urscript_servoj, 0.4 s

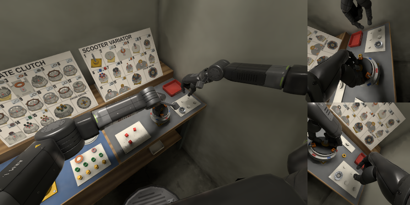R joints 86 63 -108 90 91 -31 -4, 518 -328 132, 0 0 -100, 86 51 0, 7, tips 15 31 125, 16 63 126, 6 44 74, -10 40 66, -22 39 60. L joints 61 -3 -83 71 34 -59 45, 483 -169 82, 0 0 -100, -82 58 0, 13, tips 17 -27 106, 18 -66 107, 6 -44 74, -10 -40 66, -21 -39 60. Torso joints 378. Base. Head -15 50. Camera 68 -23 666, 62 -17 -77, -26 -97 0
servoj([1.5052, 1.0944, -1.8926, 1.5716, 1.5831, -0.5434, -0.0749]) # right
rq_move(235) # right
set_thumb([0.015, 0.031, 0.125]) # right
set_index([0.016, 0.063, 0.126]) # right
set_middle([0.006, 0.044, 0.074]) # right
set_ring([-0.010, 0.040, 0.066]) # right
set_little([-0.022, 0.039, 0.060]) # right
servoj([1.0618, -0.0459, -1.4564, 1.2366, 0.6015, -1.0291, 0.7859]) # left
rq_move(220) # left
set_thumb([0.017, -0.027, 0.106]) # left
set_index([0.018, -0.066, 0.107]) # left
set_middle([0.006, -0.044, 0.074]) # left
set_ring([-0.010, -0.040, 0.066]) # left
set_little([-0.021, -0.039, 0.060]) # left
set_torso([0.378])
set_base([0.000, 0.000, 0.0000])
set_head([-0.2624, 0.8721])

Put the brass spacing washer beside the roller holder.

rq_move(236) # right
set_thumb([0.015, 0.031, 0.124]) # right
set_index([0.016, 0.063, 0.125]) # right
set_little([-0.021, 0.039, 0.060]) # right
servoj([1.0616, -0.0465, -1.4576, 1.2377, 0.5992, -1.0301, 0.7878]) # left
rq_move(229) # left
set_thumb([0.017, -0.029, 0.105]) # left
set_index([0.018, -0.062, 0.107]) # left
set_middle([0.006, -0.044, 0.072]) # left
set_ring([-0.010, -0.040, 0.063]) # left
set_little([-0.021, -0.039, 0.057]) # left
set_base([0.000, 0.000, -0.0001])
set_head([-0.2624, 0.8705])
